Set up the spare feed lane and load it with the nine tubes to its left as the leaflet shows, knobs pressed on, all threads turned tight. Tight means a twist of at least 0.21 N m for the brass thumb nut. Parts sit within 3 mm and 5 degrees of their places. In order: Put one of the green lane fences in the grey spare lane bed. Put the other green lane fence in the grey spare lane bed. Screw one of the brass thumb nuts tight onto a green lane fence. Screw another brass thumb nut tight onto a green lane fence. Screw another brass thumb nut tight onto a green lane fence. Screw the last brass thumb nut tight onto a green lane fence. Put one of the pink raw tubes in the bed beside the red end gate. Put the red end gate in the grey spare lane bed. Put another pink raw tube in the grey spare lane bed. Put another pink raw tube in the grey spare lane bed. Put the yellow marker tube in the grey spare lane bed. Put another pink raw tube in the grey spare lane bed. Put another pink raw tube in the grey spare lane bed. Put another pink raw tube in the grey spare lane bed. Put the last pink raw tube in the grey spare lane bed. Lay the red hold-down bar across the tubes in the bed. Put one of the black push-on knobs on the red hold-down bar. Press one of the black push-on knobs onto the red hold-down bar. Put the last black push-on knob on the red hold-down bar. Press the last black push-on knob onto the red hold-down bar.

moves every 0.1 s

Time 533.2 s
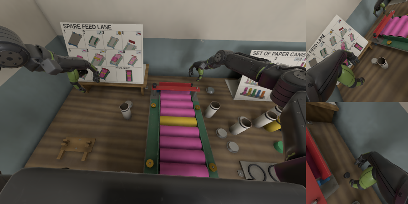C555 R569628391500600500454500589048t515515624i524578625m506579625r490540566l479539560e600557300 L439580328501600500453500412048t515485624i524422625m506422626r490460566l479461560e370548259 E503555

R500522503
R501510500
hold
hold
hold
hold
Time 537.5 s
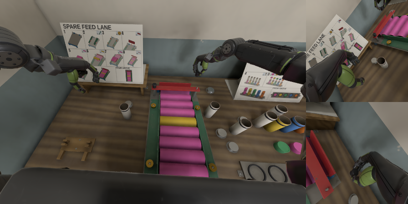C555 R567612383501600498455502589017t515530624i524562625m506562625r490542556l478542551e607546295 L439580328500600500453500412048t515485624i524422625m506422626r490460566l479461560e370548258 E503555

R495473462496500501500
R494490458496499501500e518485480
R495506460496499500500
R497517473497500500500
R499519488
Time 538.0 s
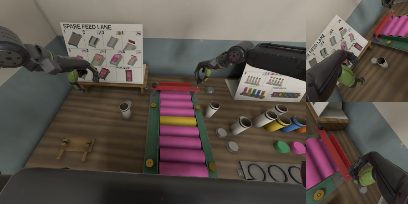C554 R565610364500600492454507589017t515530624i524562625m506562625r490542556l478542551e616540285 L439580328500600500453500412048t515485624i524422625m506422626r490460566l479461560e370548259 E503555

R500513496t502515495i498491497m500494497
R500504498499500500500t502512497i498492498m500495498
hold
hold
R500499499t502513496
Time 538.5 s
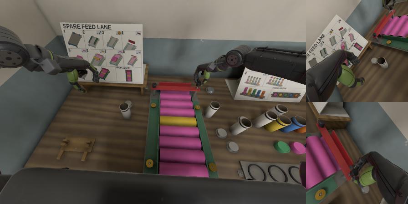C555 R565613363500600491454508589017t515529624i524562626m506562625r490542556l478542551e616541285 L439580328500600500453500412048t515485624i524422625m506422626r490460566l479461560e370548259 E503555

R500501499
R500504499
R501505498
R501505498
R501504498
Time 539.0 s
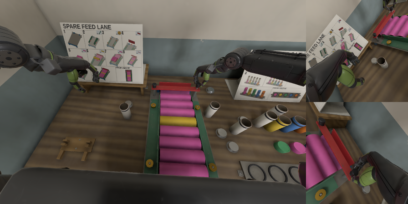C555 R565615363500600491454508589017t516530624i524562626m506562625r490542556l478542551e616542285 L439580328500600500453500412048t515485624i524422625m506422626r490460566l479461560e370548259 E503555

R500504498
R500504498
R500504498
R500504499
R500504499
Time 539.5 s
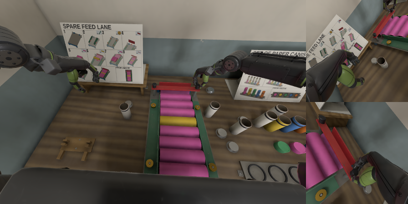C555 R565618363500600491454508589017t516530624i524562626m506562625r490542556l478542551e616543286 L439580328500600500453500412048t515485624i524422625m506422626r490460566l479461560e370548259 E503555

R501504498
R501503498
hold
Rt501515496i499491497r500501500
Rt501517495i499490496m499493497
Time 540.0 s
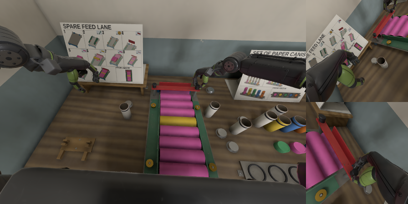C555 R565619363500600491454508589017t515530624i524562625m506562625r490543556l478542551e616544286 L439580328500600500453500412048t515485624i524422625m506422626r490460566l479461560e370548259 E503555

Rt501519494i498489496
Rt501511497i499494498m500496498
R500499499t501502500i500499500m501500500
R500497500t501498500i500502500m501502500
R500494500t501496500i500504500m500504500
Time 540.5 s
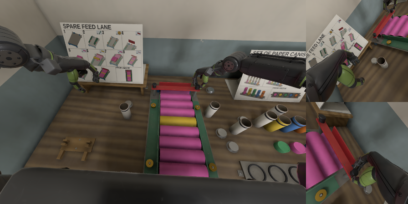C555 R565619363500600491454508589021t515527624i524563625m507564625r490543556l478542551e616544286 L439580328500600500453500412048t515485624i524422625m506422626r490460566l479461560e370548259 E503555

R500490500t500494500i500508500m500507500r500499501l500499501
R501489499i499507500r500499502l500500503
R501492499t500498500r500497504l501498505
R500495499r500498506l500499503
R500498499r500500504l501498504
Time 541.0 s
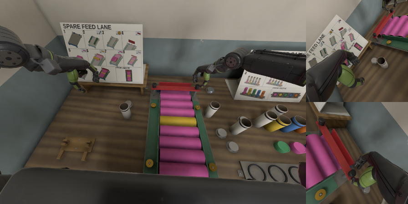C555 R565615363500600491454508589032t515523624i523571625m507570625r490540561l478540555e616543285 L439580328500600500453500412048t515485624i524422625m506422626r490460566l479461560e370548259 E503555

Rr500500503
Ri500499500r500500502l501499503
Rt500505500i500496500m500496500r500499503l500500502
Ri500496500
Rt500504500i500496500m500496500
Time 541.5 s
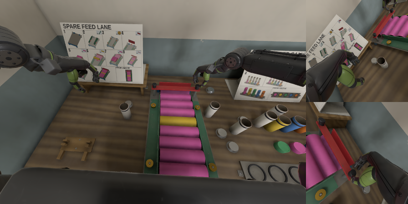C555 R565615363500600491454508589024t515527624i523567625m506567625r490540566l479539559e616543285 L439580328500600500453500412048t515485624i524422625m506422626r490460566l479461560e370548259 E503555

Rt500504500i500496500m500496500
Ri500496500m500496500
Rt500504500i500495500m500496500
Rt500504500i500495500m500496500
Rt500504500i500495500m500496500
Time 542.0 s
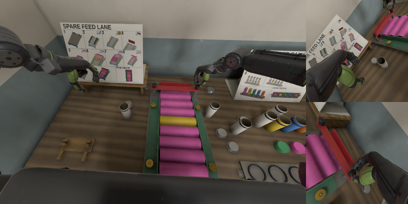C555 R565615363500600491454508589014t515532624i523561625m506561625r490540566l479539559e617543285 L439580328500600500453500412048t515485624i524422625m506422626r490460566l479461560e370548259 E503555

Rt500504500i500495500m500496500
Rt500504500i500495500m500496500
Rt500504500i500495500m500496500
Rt500504500i500495500m500496500
Rt500504500i500496500m500496500
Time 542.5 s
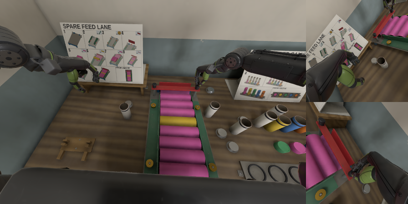C555 R565615363500600491454508589000t515539624i524553626m506554625r490540566l479539559e616543285 L439580328500600500453500412048t515485624i524422625m506422626r490460566l479461560e370548259 E503555

Rt500504500m500496500
Rt500501500m499500500
Rt500505498i499496498m500498499r500501499l500500499
Rt501510497i499494498m500496498r500500497l501500497
R500501499t501510497
R500503498t500503499i500498499m500499500r500500497l501501497
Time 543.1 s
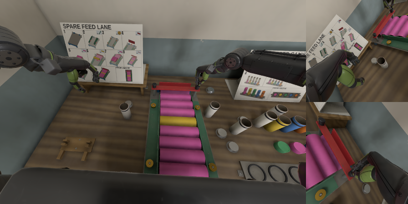C555 R565615363500600491454508589000t515543624i524550626m507551624r490540563l479539557e616543285 L439580328500600500453500412048t515485624i524422625m506422626r490460566l479461560e370548259 E503555

R500504498i499498499r500500497l500500498
R501505498t500504499i499498499r500501498l500501498
R501507498t501508497i498496498m499496498
R501509498t501511496i498495498m499495498r500501498l500501498e497501504
R502511498r499501497
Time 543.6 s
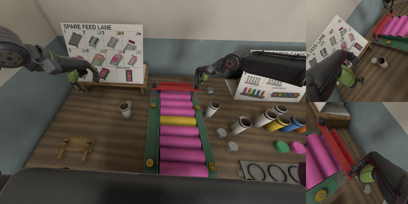C554 R565616364500600491454507589000t515543624i523550625m506550624r490541560l479541554e616543287 L439580328500600500453500412048t515485624i524422625m506422626r490460566l479461560e370549260 E503555

R502512498l500501498
R501500500500500500500r500501498l500501498
R501500500499500500500r500501498
hold
Ri499495498r500501499l500500499
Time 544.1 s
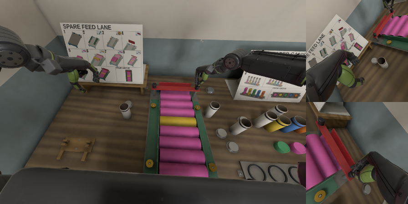C555 R565616364499600491454508589000t515543624i523550625m506550625r490542556l478542551e616543286 L439580328500600500453500412048t515485624i524422625m506422626r490460566l479461560e370548259 E503555

hold
hold
R501499497
R501494498
R501489499
